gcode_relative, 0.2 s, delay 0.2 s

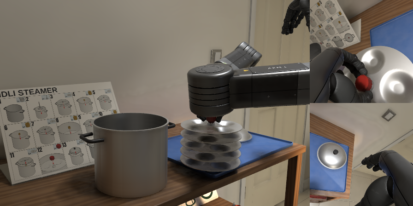R 436 41 459, 0 0 -100, 100 0 0, 96, tips 15 -12 123, 21 106 124, 4 106 125, -13 107 122, -28 104 102. L 444 355 178, 0 0 -100, -76 -65 0, 31, tips 15 -22 124, 23 -67 125, 6 -68 125, -10 -40 66, -22 -39 60. Base. Camera -410 842 403, 93 -32 -18, -33 -95 0

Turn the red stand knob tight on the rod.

T1 G91 G1 X-0.5 Y0.5 Z0.1
T2 G91 G1 X-0.1 Y-0.5 Z0.2 A0.2 B0.1 C-20.8 S26.6
T2 M100 (index) 0.1 -0.7 0.2
T2 M100 (middle) 0.0 2.5 0.0
